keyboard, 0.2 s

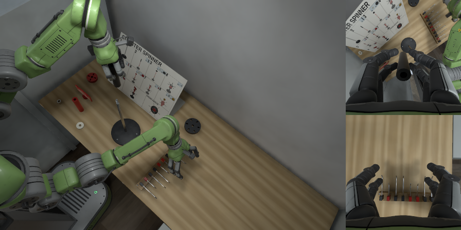R 137 972 227, 39 87 -31, -61 0 -79, 103, tips 18 -60 147, 18 59 147, -18 59 147, -18 -59 147. L -140 669 482, 18 98 2, 18 -2 -98, 21, tips 18 18 147, 18 -18 146, -18 -18 146, -18 18 146. Base. Camera 1938, 7 90 43, 100 -8 0

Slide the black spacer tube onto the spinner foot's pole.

L> s1 B -4 -1 0.0
